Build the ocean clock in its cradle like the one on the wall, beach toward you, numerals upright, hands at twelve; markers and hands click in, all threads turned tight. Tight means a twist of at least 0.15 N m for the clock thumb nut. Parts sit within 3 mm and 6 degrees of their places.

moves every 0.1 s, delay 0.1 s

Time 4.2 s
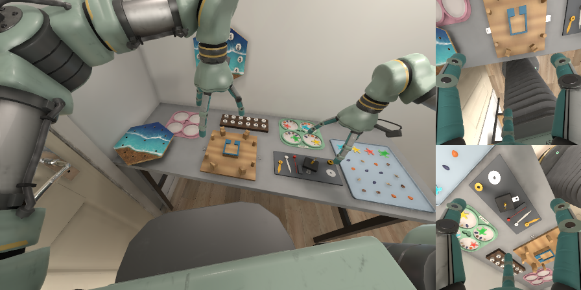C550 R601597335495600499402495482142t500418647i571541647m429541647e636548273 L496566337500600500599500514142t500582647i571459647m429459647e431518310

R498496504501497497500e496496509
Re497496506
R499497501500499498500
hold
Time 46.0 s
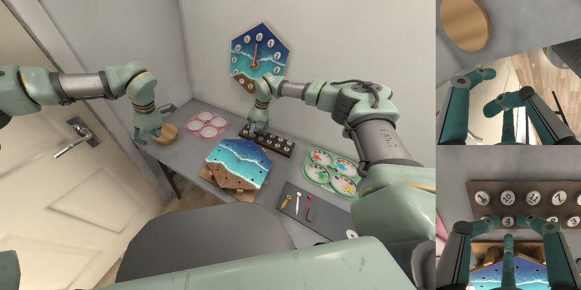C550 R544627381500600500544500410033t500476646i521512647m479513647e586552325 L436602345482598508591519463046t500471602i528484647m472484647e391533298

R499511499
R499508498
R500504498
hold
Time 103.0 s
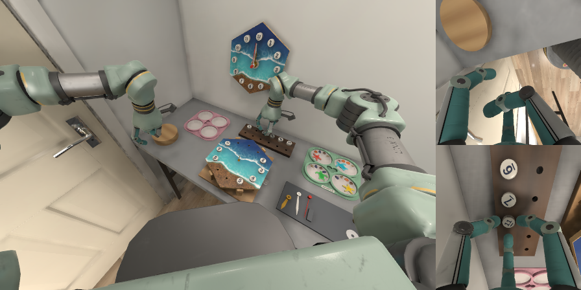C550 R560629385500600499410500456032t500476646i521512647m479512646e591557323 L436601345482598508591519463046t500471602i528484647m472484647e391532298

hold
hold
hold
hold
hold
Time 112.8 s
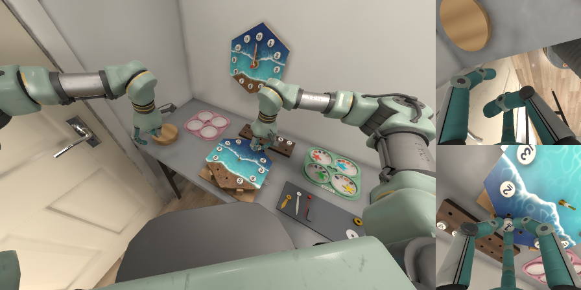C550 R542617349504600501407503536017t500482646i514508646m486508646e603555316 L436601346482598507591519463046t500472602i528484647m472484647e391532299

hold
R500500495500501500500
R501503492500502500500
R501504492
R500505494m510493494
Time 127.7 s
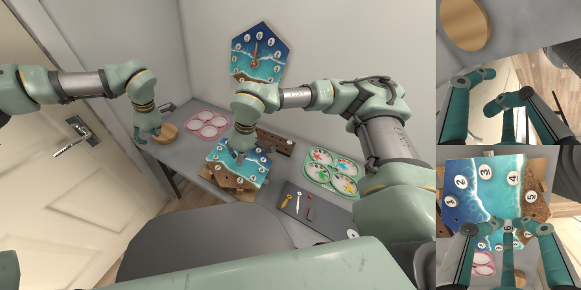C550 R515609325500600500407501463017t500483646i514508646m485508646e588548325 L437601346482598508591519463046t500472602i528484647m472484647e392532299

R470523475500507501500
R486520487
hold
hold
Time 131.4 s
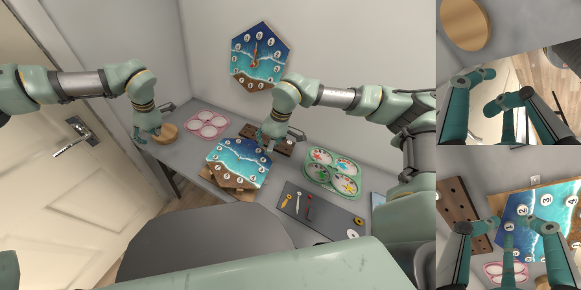C550 R551611344499600500403499475032t500476646i521512647m479512647e610549310 L436601346482598508591519463046t500471602i528484647m472484647e391532299

R579500550
R576509548500502499500
R570520544500502499500
R551536532500502499500
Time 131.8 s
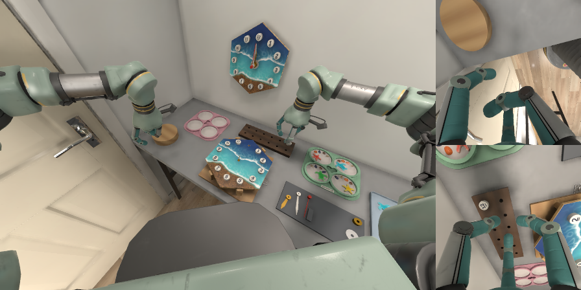C550 R575613360499600500402499478032t500476646i521512647m479512647e617548304 L436602346482598508591519463046t500472602i528484647m472484647e391533299

R531547519501502499500
R513546508
R504536502
R500521499
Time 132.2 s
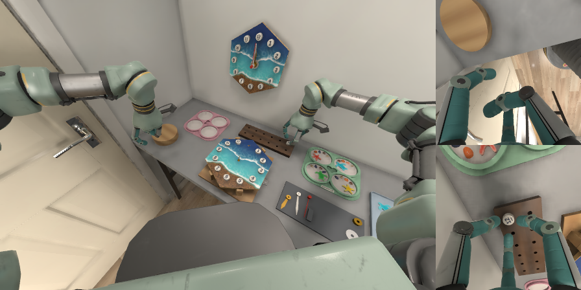C550 R586627367500600499402500480032t500476646i521512647m479512647e617554304 L436602346482598508591519463046t500471602i528484647m472484647e391533299

hold
hold
R498500499
hold
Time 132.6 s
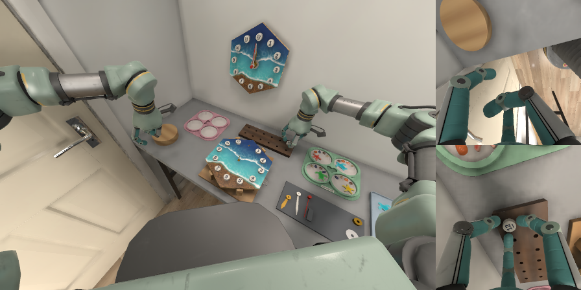C550 R587631367500600500402500480032t500476646i521512647m479512647e616557304 L436602346482598508591519463046t500472602i528484647m472484647e391533299

R499499499
R499499499t500504501i495497500m505497500
R498500498
Rt500505500i495497500m505497500
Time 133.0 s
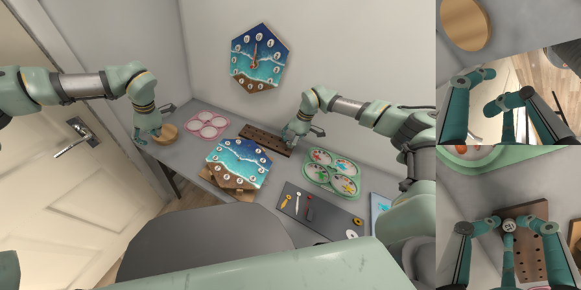C550 R586631367500600500402500480028t500478647i519511647m481511647e616557304 L436602346482598508591519463046t500471602i528484647m472484647e391533299

Rt500506500i495497500m505497500
Rt500506500i495497500m505497500
Rt500501499i498499499m502499499
Rt500504497i493497496m507496496
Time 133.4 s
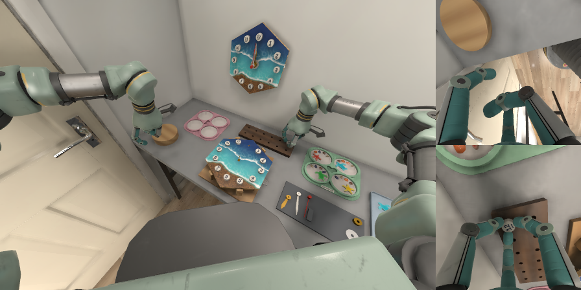C550 R586631367500600500402500480020t500482647i516509648m484509648e616557304 L436602346482598508591519463046t500472602i528484647m472484647e391533299

Rt500508495i488494493m512494493
R499495499t500511495i485492492m515492492
R499487499500501500500
R497477498
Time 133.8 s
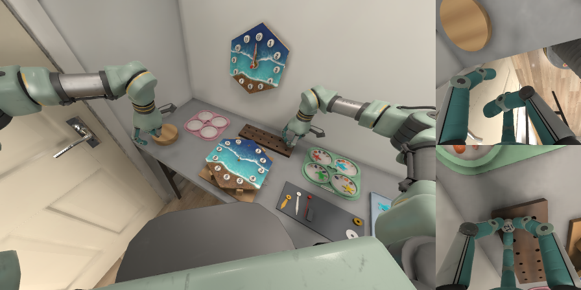C550 R586631367500600500402500480017t500483646i514508646m485508647e616557304 L436602346482598508591519463046t500472602i528484647m472484647e391533299

R493466497500503500500
R480462495500504500500
R461463493500506500500
R441470489500506500500
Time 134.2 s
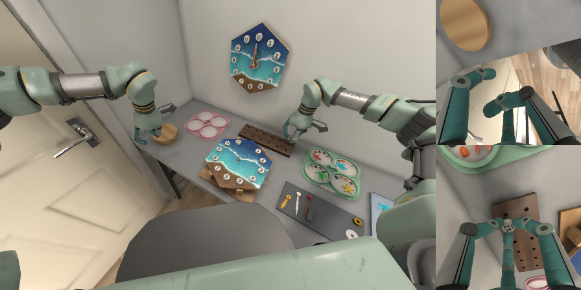C550 R583622366500600500401500483017t500483646i514508646m485508647e617554304 L436602346482598508591519463046t500471602i528484647m472484647e391533299

R426479487500507500500
R417487485500508500500e465496530 Le503501502
R413491484500508500500
R416494484500508500500
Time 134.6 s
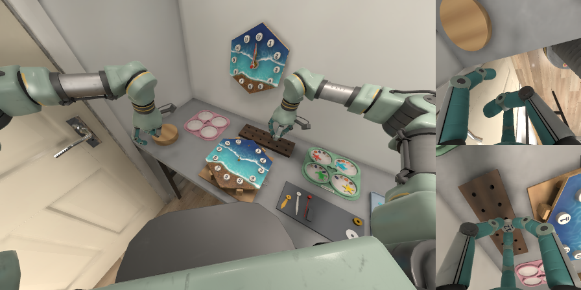C550 R561616363500600500400500491017t500483646i514508646m485508647e610551310 L436601346482598507591519463046t500472602i528484647m472484647e391533299

R424496485500507500500
R439501487500506500500
R457506491500504501500
R475508494500503501500
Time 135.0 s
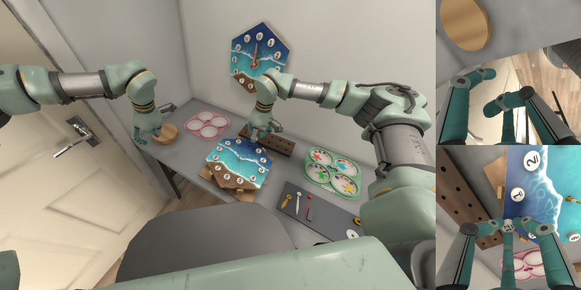C550 R538615359501600500400501499017t500483646i514508646m485508647e598551320 L437601346482598508591519463046t500471602i528484647m472484647e392532299

hold
hold
hold
R499499499
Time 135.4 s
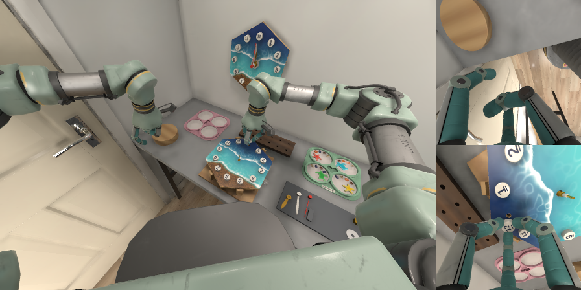C550 R533617358500600500400500500017t500483646i514508646m485508647e594553322 L436601346482598508591519463046t500472602i528484647m472484647e391532298

hold
R500499498
R502501495
R504503491
R504505491500499500500
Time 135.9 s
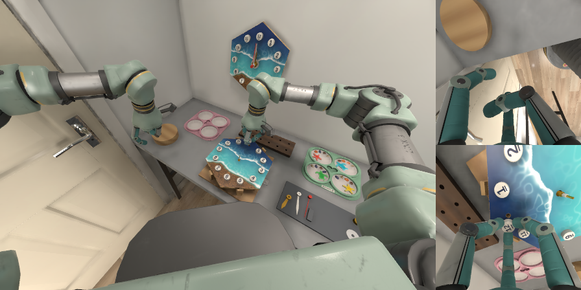C550 R533617358500600500400500500017t500483646i514508646m485508647e594553322 L436601346482598508591519463046t500471602i528484647m472484647e392532298

R502505494
R501505497
R500506498
R500505499
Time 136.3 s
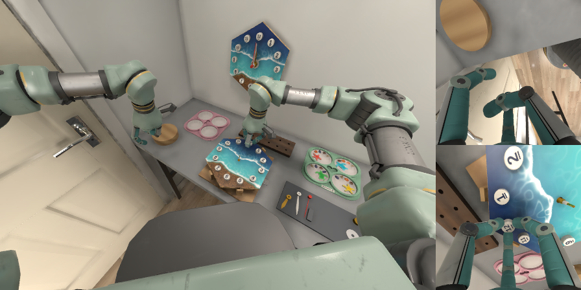C550 R534619356500600500400500500017t500483646i514508646m485508647e595554321 L436601346482598508591519463046t500471602i528484647m472484647e391532299

R500504499
hold
hold
hold
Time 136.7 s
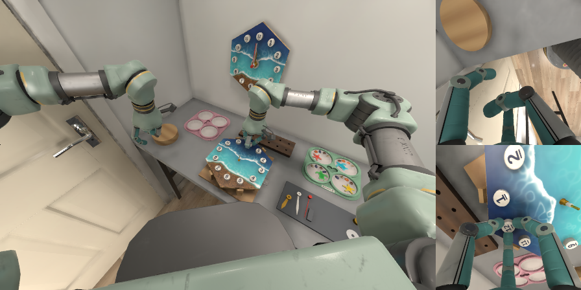C550 R534621356500600500400500500017t500483646i514508646m485508647e595555321 L436601346482598508591519463046t500472602i528484647m472484647e392532298

hold
hold
hold
R499499498
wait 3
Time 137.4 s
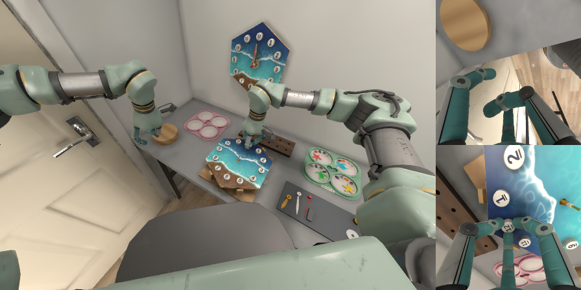C550 R534621356500600500400500500017t500483646i514508646m485508647e595555321 L436601346482598508591519463046t500472602i528484647m472484647e392532298

Rt500505498i493496497m508496496
Rt500501500i500500501m501500500
Rt500499500i501501500m499501500
R499497498t500497500i502501500m498501500
R499492499t500496499i503502499m497502499
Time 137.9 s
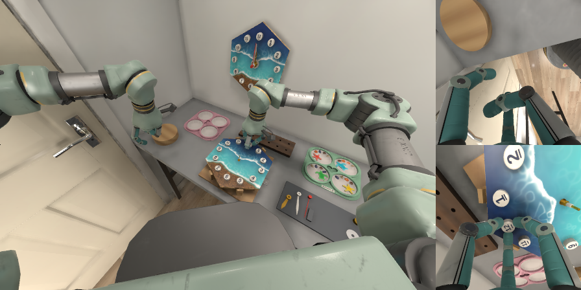C550 R534621356500600500400500500020t500482647i515508647m484509647e595555321 L436601346482598508591519463046t500471602i528484647m472484647e391532298

R499488499t500494500i505503500m495503500
R500486499500495500500t500496500i505503500m496503500
R500489499500491500500
hold
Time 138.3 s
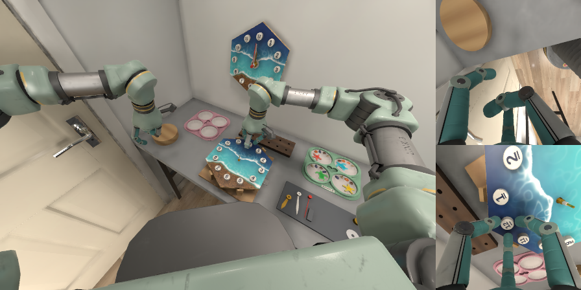C550 R534618356500600500400500499030t500476646i520511647m479511647e595554321 L436601346482598508591519463046t500472602i528484647m472484647e392532298

R500496499500495500500
hold
hold
hold
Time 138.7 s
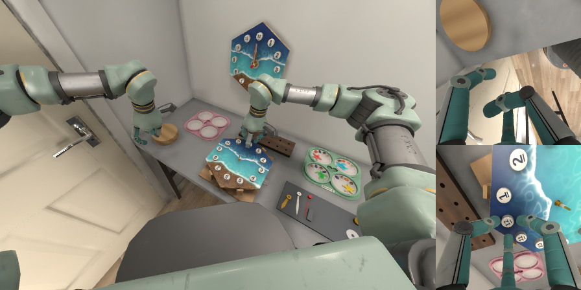C550 R534617356500600500400500492033t500476646i521512647m479512647e595553321 L436601346482598508591519463046t500471602i528484647m472484647e392532299

hold
R500492498
R500488498
R500493499
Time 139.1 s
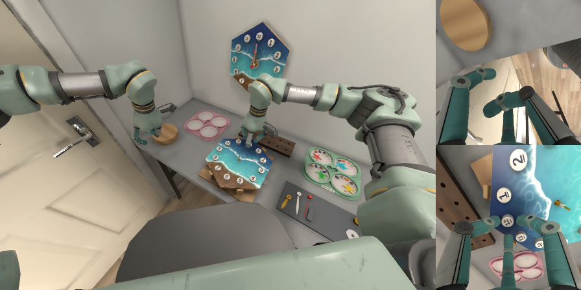C550 R534617356500600500400500491033t500476646i521512647m478512647e595552321 L436601346482598508591519463046t500471602i528484647m472484647e392532298

R501504500
R501514500
R501517500
R500513499
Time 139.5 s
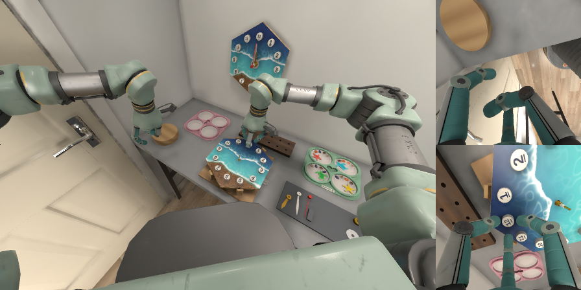C550 R534617356500600500400500491033t500476646i521512647m478512647e595552321 L436601346482598508591519463046t500472602i528484647m472484647e392532299

hold
hold
hold
hold
hold
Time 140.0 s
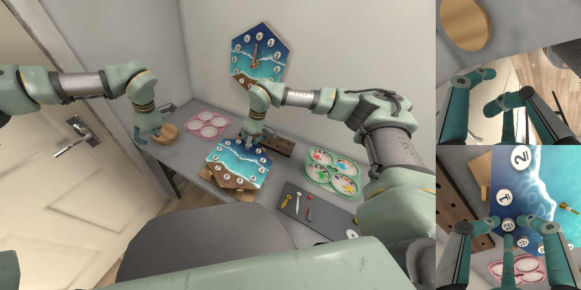C550 R534620356500600500400500491033t500476646i521512647m478512647e595555321 L436601346482598508591519463046t500471602i528484647m472484647e392532298

R500500499t500504500i495497500m505497500
R501501499
Rt500504501m505497500
Rt500504501i495497500m505497500
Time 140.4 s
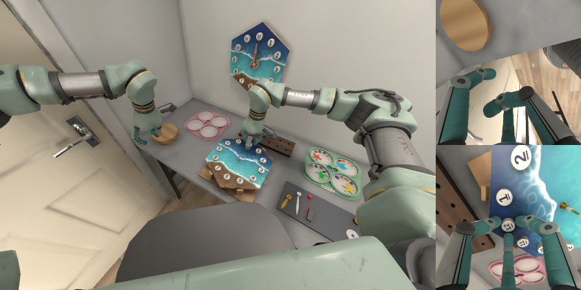C550 R534620356500600500400500491029t500478646i519511647m480511647e595555321 L436601346482598508591519463046t500472602i528484647m472484647e392532299

Rt500505500i495497500m505497500
Rt500506500i497499500m503498500
R500499498500505500500t500503499i496498498m504498498
R500499499500509500500t500506497i491495495m509495495
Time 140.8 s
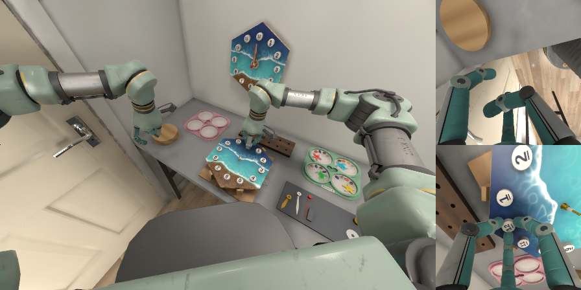C550 R534621356500600500400500491019t500483648i516509648m484509648e595555321 L436601346482598508591519463046t500471602i528484647m472484647e392532299

R500499499500509500500t500510494i486492492m514492492
Rt500511494i485491491m516491491
R500498499500503500500
hold
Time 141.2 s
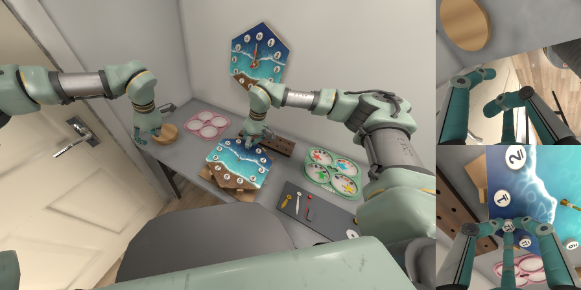C550 R534621356500600500400500500017t500484646i514508647m485509647e595555321 L436601346482598508591519463046t500471602i528484647m472484647e392532298

Ri486492492
R500499498
hold
Rt500505498i492496497m508496497
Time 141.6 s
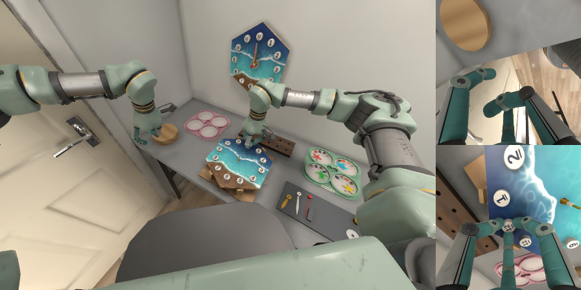C550 R534621356500600500400500501017t500484646i514508646m485509647e595555321 L436601346482598508591519463046t500472602i528484647m472484647e392532299

R500500499t500501500i499500500m501500500
Rt500499500i501501500m499501500
R500499499t500497500i502501500m498501500
R500495499t500496499i503502499m497502499
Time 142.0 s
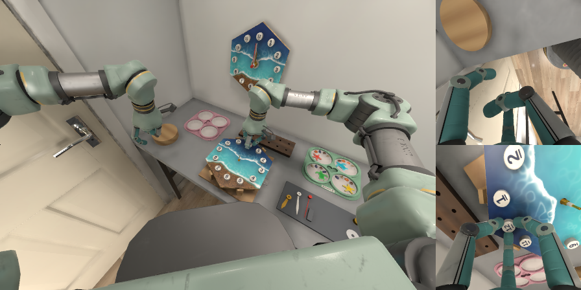C550 R534621356500600500400500501020t500483647i516509647m484510647e595556321 L436601346482598508591519463046t500471602i528484647m472484647e392532299

R499490499t500494499i505503499m494503499
R499487499500497500500t500495500m495502500
R499487499501493500500i503502500m497501500
R500490498500491500500
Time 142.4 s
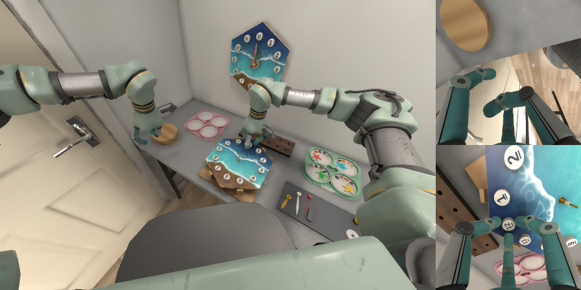C550 R534619356500600500400500500030t500477646i520511646m479512646e595555321 L436601346482598508591519463046t500472602i528484647m472484647e392532298

hold
hold
R500498499
hold
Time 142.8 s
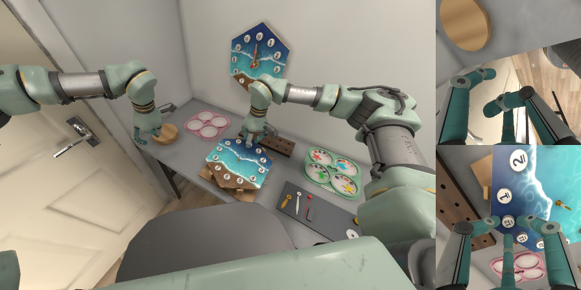C550 R534617356500600500400500493032t500476646i521512646m479512647e596553321 L436601346482598508591519463046t500471602i528484647m472484647e392532299

hold
R499492499
R498487498
R488483496
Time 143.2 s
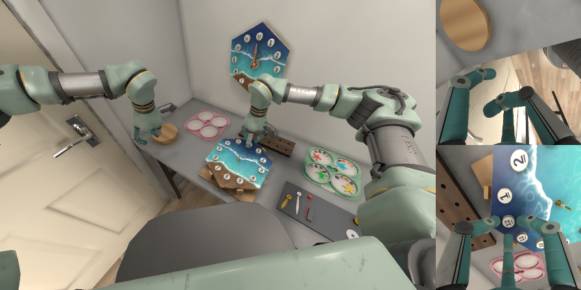C550 R534617356500600499400500492032t500476646i521512646m479512647e595553321 L436601346482598508591519463046t500472602i528484647m472484647e392532298

R476485494
R459491491
R446497489
R436502487
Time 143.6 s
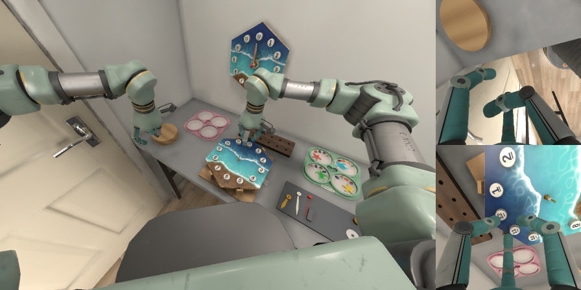C550 R530613355499600500400499492032t500476646i521512646m479512647e591551323 L436601346482598508591519463046t500471602i528484647m472484647e391532299

R431506485
R437511486
R449514488501500500500
R468516492
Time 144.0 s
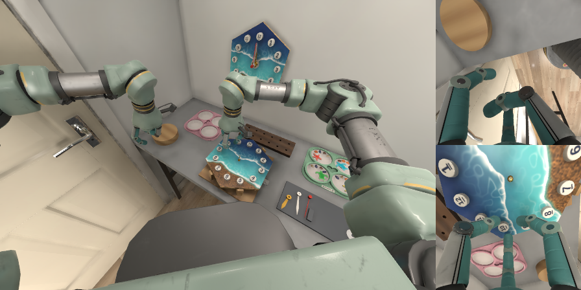C550 R508614351500600499400500492032t500476646i521512646m479512647e575553329 L437601346482598508591519463046t500471602i528484647m472484647e392532298

R484516495
R495512498
hold
hold
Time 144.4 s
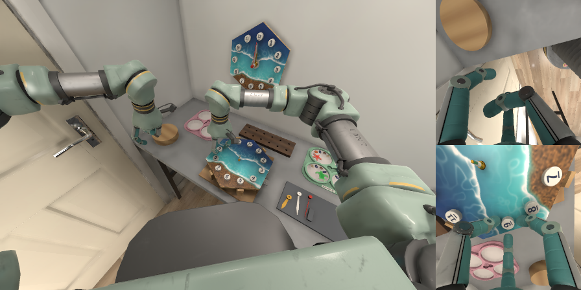C550 R500619350500600500400500492032t500476646i521512646m479512647e568556331 L437601345482598508591519463046t500472602i528484647m472484647e392532298

hold
hold
R501500498t500504500i497498500m504498500
R501501497t500505500
Ri496498500m504498500
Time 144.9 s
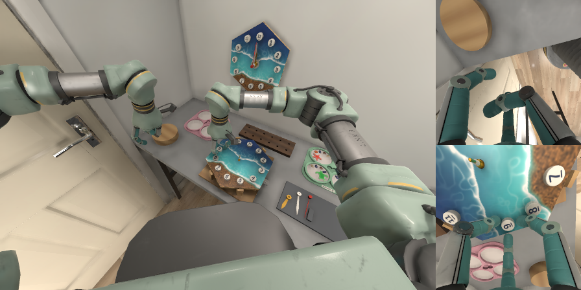C550 R500620350500600500400500492031t500476646i521512646m479512647e568557331 L437601346482598508591519463046t500471602i528484647m472484647e392532298

R501500498t500505500i496498500m505498500
Rt500505500i496498500m504498500
Rt500505500i496498500m505497500
R501499499500504500500t500499500i496498500m500500499
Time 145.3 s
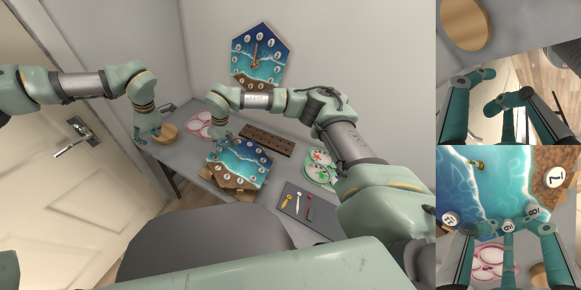C550 R500621349500600500400500492021t500482647i516509646m484510647e568557331 L437601345482598508591519463046t500472602i528484647m472484647e392532298

R500499499500508500500t500503499i498499499m504497498
R500499499500508500500t500507496i493496496m509494495
R500499499t500512495i489494494m514492493
Rt500509496i491495495m511494495
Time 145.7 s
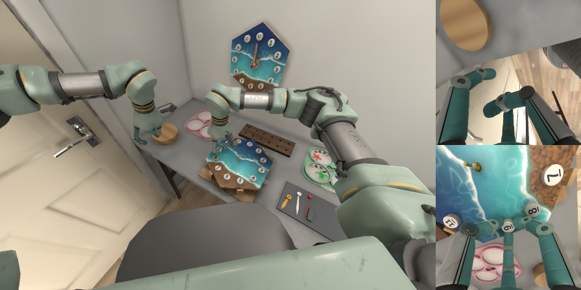C550 R500621349500600500400500498019t500483647i515509646m484509647e568558331 L437601346482598508591519463046t500471602i528484647m472484647e392532299

R501499499500501500500
Rm510493495
hold
hold
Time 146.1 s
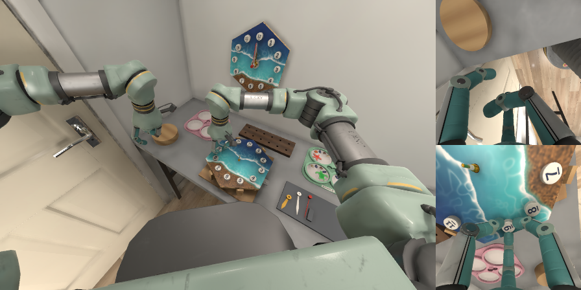C550 R500621349500600500400500500018t500484646i514508646m485509647e568558331 L437601345482598508591519463046t500471602i528484647m472484647e392532298

hold
hold
R501499499
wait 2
Rt500504499i496497498m505496498
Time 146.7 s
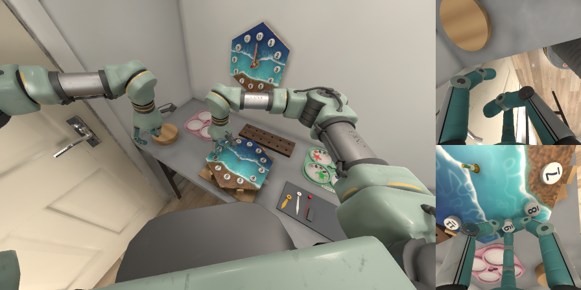C550 R500621349500600500400500500018t500484646i514508646m485509647e568558331 L437601346482598508591519463046t500472602i528484647m472484647e392532299

R501500499t500499500i499500500m501500500
R501499499t500499500i501501500m499501500
R501498499t500497500i502502500m498501500
R500493499t500496500i503502500m497502500
R500489499500499500500t500494500i505503500m495503500
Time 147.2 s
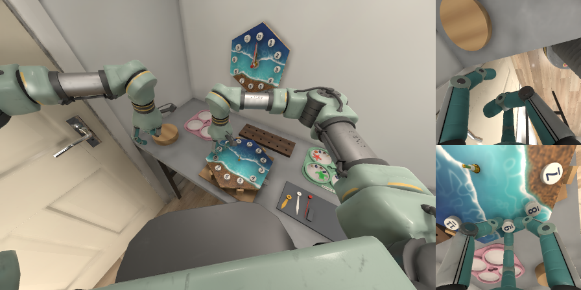C550 R501621350500600500400500500022t500481647i516510646m483511647e568558331 L437601346482598508591519463046t500472602i528484647m472484647e392532299

R500488499500491500500m496502500
R500490498500482500500
R500493498500475500500
R500495499500474500500
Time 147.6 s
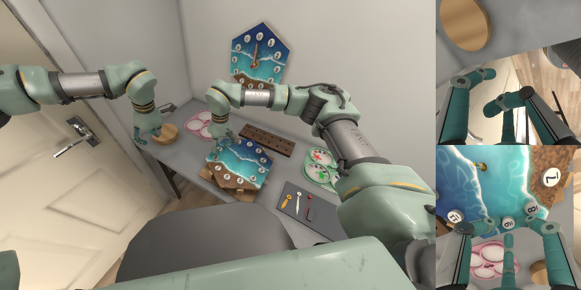C550 R500618349500600500401500490032t500476647i520512646m479513647e568556331 L437601345482598508591519463046t500471602i528484647m472484647e392532298

R501496499500480500500
R501498499
hold
hold
